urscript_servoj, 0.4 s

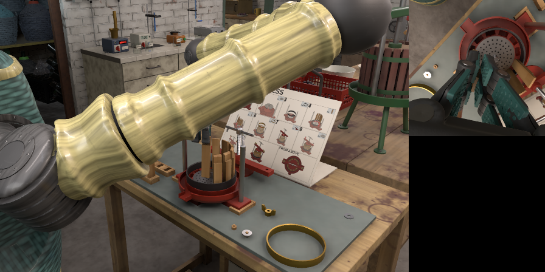R joints 125 42 58 120 -71 -72 -41, 624 -138 228, 0 0 -100, 95 31 0, 6. Torso joints 631. Base. Camera -211 -692 652, 77 50 -39, 54 -84 0
servoj([2.1820, 0.7366, 1.0068, 2.0879, -1.2317, -1.2599, -0.7214])
rq_move(241)
set_torso([0.631])
set_base([0.000, 0.000, 0.0000])

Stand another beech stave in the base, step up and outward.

servoj([2.1572, 0.7303, 0.9834, 2.0973, -1.2683, -1.2233, -0.7075])
rq_move(255)
set_torso([0.632])
set_base([0.000, 0.000, -0.0005])
